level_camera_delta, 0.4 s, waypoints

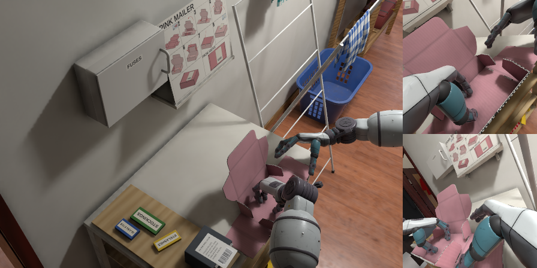R 368 1250 1037, -51 43 -74, -86 -18 48, 119, tips 21 -14 152, 30 127 154, 6 130 154. L 255 1290 872, -2 100 1, 60 2 -80, 42, tips 21 -27 153, 30 -89 155, 6 -89 154. Base. Camera 2094, 0 73 69, 100 0 0

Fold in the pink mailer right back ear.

R483517487478510491500t500500500i500503499m500500500 L500516499501500502503t504503501i500501500m500500500
